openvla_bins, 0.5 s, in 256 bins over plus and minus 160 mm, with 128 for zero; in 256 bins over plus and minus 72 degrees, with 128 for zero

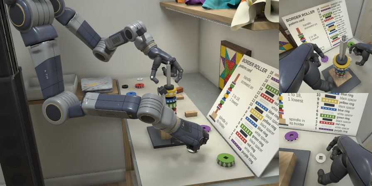R 166 168 945, 10 66 75, 99 0 -14, 39, tips 15 10 115, 15 83 116, 6 44 74, -10 40 66, -21 39 60. L 101 -40 1047, 3 99 -12, -100 4 7, 39, tips 15 -10 115, 15 -84 116, 6 -44 74, -10 -40 66, -22 -39 59. Base. Camera 544, -5 -93 -35

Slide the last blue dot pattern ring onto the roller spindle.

128 128 128 128 128 128 103 128 128 128 128 128 128 128 128 128 128 128 128 128 128 128 98 129 214 128 132 130 103 128 128 128 128 128 128 128 128 128 128 128 128 128 128 128 128 128 128
